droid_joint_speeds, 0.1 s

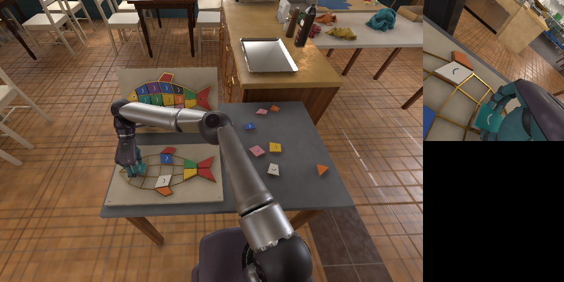R joints -20 81 72 48 -37 98 -113, 414 423 45, -1 -1 -100, -100 2 1, 35, tips 15 21 124, 24 71 126, 6 70 125, -10 43 56, -22 42 51. Torso joints 626. Base. Head -3 52. Camera 18 152 705, 62 -3 -79, -5 -100 0

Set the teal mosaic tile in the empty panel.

[0.00, 0.05, -0.03, 0.00, -0.02, -0.05, -0.03, 0.79, 0.008, -0.031, 0.005, 0.009, 0.017, -0.006, 0.000, 0.000, 0.000, 0.000, 0.000, 0.000, 0.000, 0.000, 0.000, 0.000, 0.000, 0.000, 0.00, 0.00, 0.00]
